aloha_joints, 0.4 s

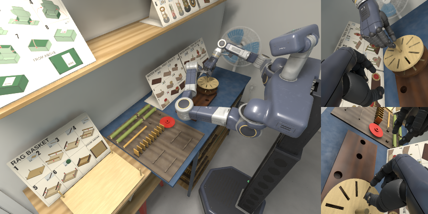R joints 61 81 -72 71 110 -90 -67, 504 -315 209, 0 0 -100, 21 98 0, 5, tips 15 32 125, 16 61 125, 6 44 74, -10 40 66, -22 39 59. L joints 6 84 -74 70 90 -52 -19, 533 -166 253, 11 -23 -97, -22 94 -25, 15, tips 15 -30 124, 15 -78 125, 6 -43 74, -10 -40 66, -21 -39 60. Torso joints 628. Base. Camera 54 860 990, 46 -58 -67, -79 -61 -2
[0.106, 1.462, -1.300, 1.220, 1.573, -0.904, -0.325, 0.16, 0.015, -0.030, 0.124, 0.015, -0.078, 0.125, 0.006, -0.043, 0.074, -0.010, -0.040, 0.066, -0.021, -0.039, 0.060, 1.071, 1.408, -1.259, 1.238, 1.911, -1.571, -1.171, 0.05, 0.015, 0.032, 0.125, 0.016, 0.061, 0.125, 0.006, 0.044, 0.074, -0.010, 0.040, 0.066, -0.022, 0.039, 0.059, 0.628, 0.000, 0.000, 0.000]

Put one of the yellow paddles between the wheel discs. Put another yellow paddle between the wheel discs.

[0.271, 1.419, -1.241, 1.195, 1.706, -1.100, -0.605, 0.00, 0.017, -0.054, 0.115, 0.019, -0.045, 0.117, 0.006, -0.043, 0.072, -0.010, -0.040, 0.064, -0.021, -0.039, 0.058, 0.863, 1.405, -1.271, 1.246, 1.880, -1.476, -1.054, 0.06, 0.015, 0.032, 0.124, 0.015, 0.062, 0.126, 0.006, 0.044, 0.074, -0.010, 0.040, 0.066, -0.021, 0.039, 0.059, 0.628, 0.000, 0.000, 0.000]
